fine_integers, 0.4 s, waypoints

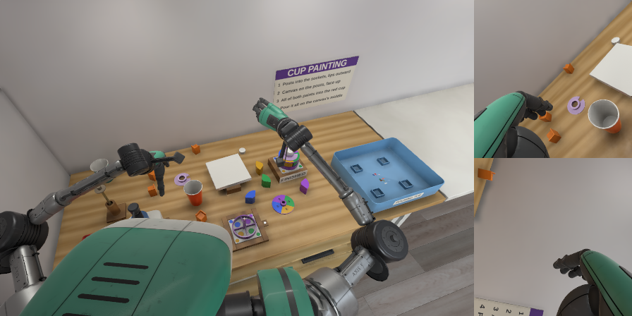R 701 -307 292, 84 -36 -40, 46 86 20, 96, tips 15 -12 123, 21 106 124, 4 106 125, -13 107 122, -28 104 102. L 514 80 225, 0 0 -100, -100 0 0, 96, tips 15 12 123, 21 -106 124, 4 -106 125, -13 -107 122, -28 -104 102. Base. Camera -25 -120 848, 69 -5 -72, -10 -99 -3
70111,-30708,29168,6076,18915,-1183,9600,1505,-1206,12306,2110,10567,12423,397,10635,12531,-1253,10673,12161,-2816,10439,10221,51370,8037,22458,22217,-22204,-15,9600,1513,1202,12308,2106,-10570,12422,400,-10625,12528,-1250,-10687,12156,-2811,-10442,10219,0,0,0

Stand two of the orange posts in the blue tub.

66356,-32935,24555,11269,23598,-338,9600,1492,-1200,12307,2112,10562,12425,393,10631,12533,-1256,10666,12164,-2816,10434,10224,51351,8031,22515,22210,-22207,-7,9600,1513,1202,12308,2106,-10570,12422,400,-10625,12528,-1251,-10687,12156,-2812,-10442,10219,0,1,0
